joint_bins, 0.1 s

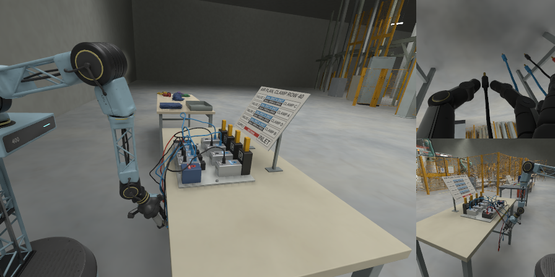R joints 22 70 8 113 -28 -28 -88, 683 -62 622, 47 20 -86, -14 98 16, 19, tips 0 -23 175, 30 125 157, 0 19 178, -30 122 159. Torso joints 550. Base. Camera 681 -839 1309, 24 92 -32, 97 -23 5

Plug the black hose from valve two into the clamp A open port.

128 128 128 128 128 128 128 17 128 129 128 128 128 128 128 127 128 128 128 128 128 128 128 128
